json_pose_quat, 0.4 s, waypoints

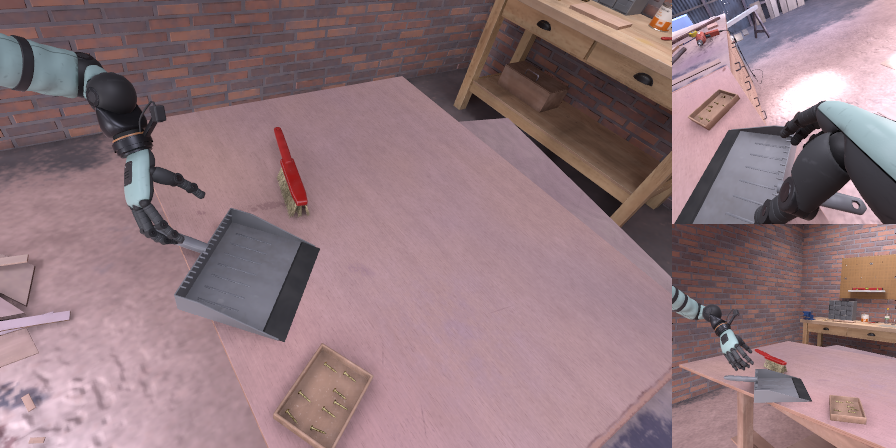R 323 -174 961, 62 -36 -70, -68 -69 -26, 85, tips 15 -3 124, 25 97 126, 5 97 125, -15 97 122, -38 95 107. Base. Camera 222 -725 1536, 44 53 -72, 85 -51 15
{"arm": {"position": [0.323, -0.174, 0.961], "rotation": [0.031, 0.832, -0.394, 0.389], "gripper": 0.085, "thumb": [0.015, -0.003, 0.124], "index": [0.025, 0.097, 0.126], "middle": [0.005, 0.097, 0.125], "ring": [-0.015, 0.097, 0.122], "little": [-0.038, 0.095, 0.107]}, "base": [0.000, 0.000, 0.000]}

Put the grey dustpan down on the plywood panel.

{"done": true}
